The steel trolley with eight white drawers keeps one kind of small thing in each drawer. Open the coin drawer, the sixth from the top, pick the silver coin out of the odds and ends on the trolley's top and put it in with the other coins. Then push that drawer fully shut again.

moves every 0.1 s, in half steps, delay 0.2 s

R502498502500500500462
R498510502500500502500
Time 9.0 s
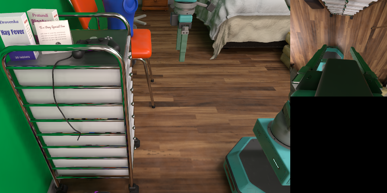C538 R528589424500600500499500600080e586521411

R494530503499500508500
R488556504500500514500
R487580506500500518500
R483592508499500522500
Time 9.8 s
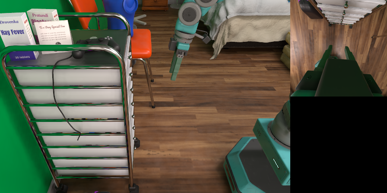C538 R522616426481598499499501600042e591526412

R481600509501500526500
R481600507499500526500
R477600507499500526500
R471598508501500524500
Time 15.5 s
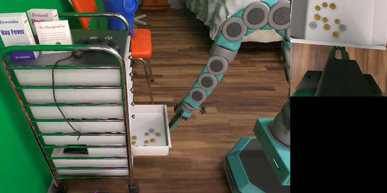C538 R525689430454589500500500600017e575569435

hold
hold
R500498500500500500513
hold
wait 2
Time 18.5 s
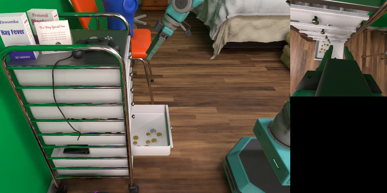C538 R499603448448585499498500600037e593528431

R446408507498488514500
R425426500498482516500
R406452492496478519500
R393476486497478521500
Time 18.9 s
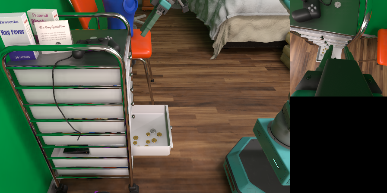C538 R492578451442581494491500600037e590525434

R393494482497478521500
R397504481497478521500
R415510483496482517500e424564520
R438508490498488514500e444550515
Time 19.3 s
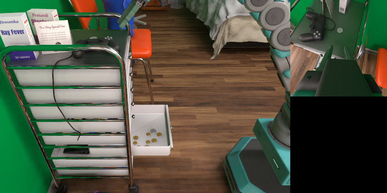C538 R470571448435573482474501597037e571536440

R463502495497494510500e463534511
Re484516502
R498500500
hold
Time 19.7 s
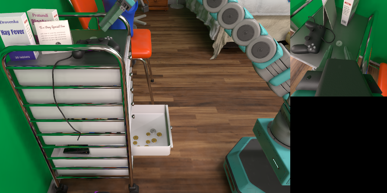C538 R456573445431567474464500593037e557548442

R500500498500498500500
hold
hold
R491506495
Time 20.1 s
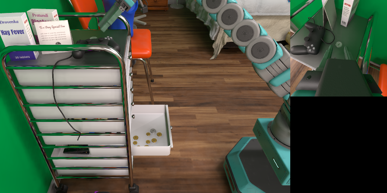C538 R456573445430567473464500593037e556548443

R481512492
R470518490
R466516490e464536505
R473518491e479520507
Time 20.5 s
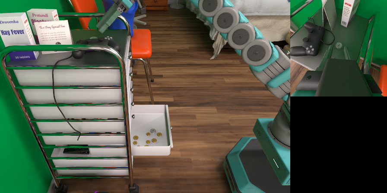C538 R453575444431567473463500593037e553552442

R483514496e492506503
R494510499e502496500
R500514498e508490497
Re506494497
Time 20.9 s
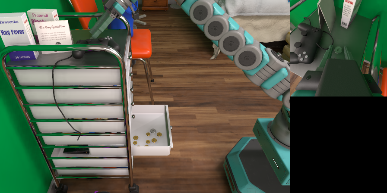C538 R447579443431567473463500593037e548556443

hold
hold
R502502500500500500463
hold
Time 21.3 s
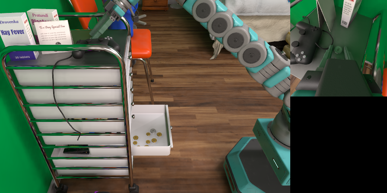C538 R447580443430566473463500593037e550555443

hold
R500502498
hold
hold
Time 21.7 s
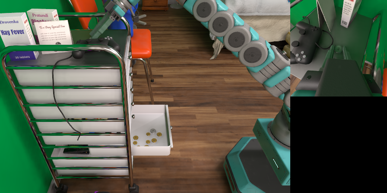C538 R447580443430566473463500593028e550554443

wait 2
R512486502
R525470509
R544458512502504498500
R560460514501508494500
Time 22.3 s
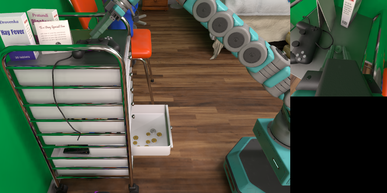C538 R448580443431567473463500593027e550554443

R575468516503512490500
R583484517502514488500e570442481
R593490518502516486500e574446482
R599492519504520483500
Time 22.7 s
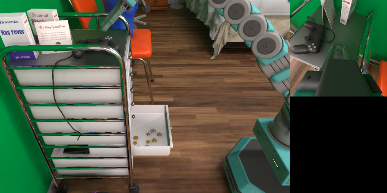C538 R460572446431569477469500595027e563541442

R604502521504522481500
R603520515504520481500
R588546511504518483500
R569572503502514486500
